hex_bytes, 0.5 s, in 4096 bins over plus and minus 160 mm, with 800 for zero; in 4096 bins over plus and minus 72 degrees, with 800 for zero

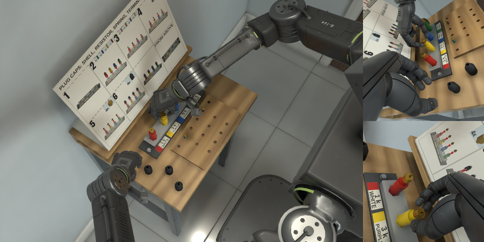R -77 1107 497, 1 100 1, -99 1 -12, 21, tips 12 23 104, 20 56 105, 6 56 105, -8 34 53, -18 33 48. L -149 1045 304, 0 100 0, -21 0 -98, 21, tips 13 -23 105, 20 -57 106, 5 -56 106, -8 -34 55, -18 -32 50. Base. Camera 1189, -2 92 39, 100 2 0

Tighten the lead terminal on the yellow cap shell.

7F480E7FD7FC800488BDC80D7FE8008008008008008008008007FF81A7FE7FF80C800800800800800800BBE800800800800800800800800800800800800800800800800800800
